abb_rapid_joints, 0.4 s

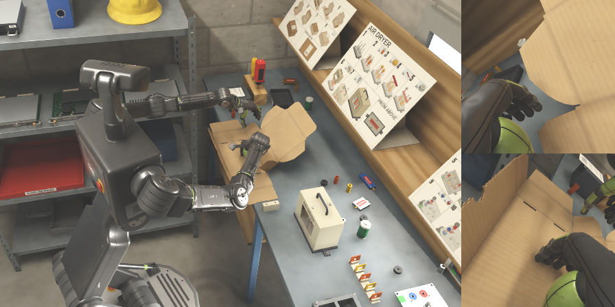R joints 55 1 -48 56 59 -65 -35, 573 62 867, 1 1 -100, 36 93 1, 75, tips 16 2 124, 21 90 126, 4 94 125, -12 95 122, -27 95 107. L joints 59 26 -51 58 36 -47 28, 719 226 913, 21 -6 -98, -98 1 -21, 60, tips 15 -10 125, 21 -84 126, 4 -84 125, -12 -85 122, -27 -87 110. Torso joints 455. Base. Camera -280 -985 2121, 44 60 -67, 83 -56 4
T_ROB_R: MoveAbsJ [54.9,1.2,-48.1,55.6,58.9,-64.8,-34.8], vmax, fine, tool0;
T_ROB_R: g_MoveTo 75.4;
T_ROB_R: Set_thumb [15.7,1.6,124.4];
T_ROB_R: Set_index [20.7,89.8,126.0];
T_ROB_R: Set_middle [4.2,94.3,125.0];
T_ROB_R: Set_ring [-12.4,94.7,121.6];
T_ROB_R: Set_little [-27.2,94.8,107.1];
T_ROB_L: MoveAbsJ [59.1,25.7,-50.9,57.8,36.0,-47.3,27.9], vmax, fine, tool0;
T_ROB_L: g_MoveTo 59.6;
T_ROB_L: Set_thumb [15.2,-9.6,124.5];
T_ROB_L: Set_index [20.6,-84.1,125.5];
T_ROB_L: Set_middle [4.0,-84.5,125.2];
T_ROB_L: Set_ring [-12.2,-85.1,121.8];
T_ROB_L: Set_little [-27.5,-87.1,109.6];
Set_torso [455.5];
Set_base [0.0,0.0,0.0];

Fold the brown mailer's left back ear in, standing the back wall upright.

T_ROB_R: MoveAbsJ [54.1,1.2,-48.6,54.6,58.4,-64.2,-35.2], vmax, fine, tool0;
T_ROB_R: g_MoveTo 77.2;
T_ROB_R: Set_thumb [14.6,0.7,124.4];
T_ROB_R: Set_index [20.8,93.1,125.8];
T_ROB_R: Set_middle [3.9,93.8,125.4];
T_ROB_R: Set_ring [-12.4,94.6,121.6];
T_ROB_R: Set_little [-27.3,95.3,107.5];
T_ROB_L: MoveAbsJ [50.9,32.4,-49.4,73.3,31.4,-50.4,35.4], vmax, fine, tool0;
T_ROB_L: g_MoveTo 59.3;
T_ROB_L: Set_thumb [15.4,-9.4,124.5];
T_ROB_L: Set_index [20.7,-83.4,125.5];
T_ROB_L: Set_middle [3.9,-84.3,125.2];
T_ROB_L: Set_ring [-12.2,-85.0,121.8];
T_ROB_L: Set_little [-27.1,-87.7,108.9];
Set_base [0.0,0.1,0.0];
